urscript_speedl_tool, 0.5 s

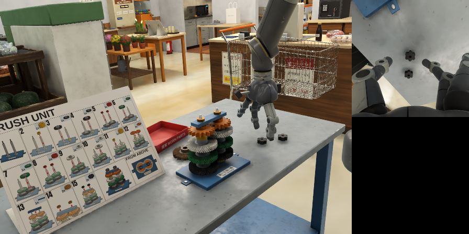R 265 443 1003, 0 100 0, -21 0 98, 78, tips 0 -59 176, 30 124 157, 0 42 178, -30 124 157. Base. Camera 1306, -3 35 94, 100 9 0

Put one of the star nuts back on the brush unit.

speedl(in_tool([0.000, 0.001, 0.071, 0.00, 0.00, 0.00]), a=5)
rq_move(172)
set_thumb([0.000, 0.030, 0.000])
set_index([0.000, 0.000, 0.000])
set_middle([0.000, -0.010, 0.000])
set_ring([0.000, 0.000, 0.000])
set_base([0.000, 0.000, 0.000])
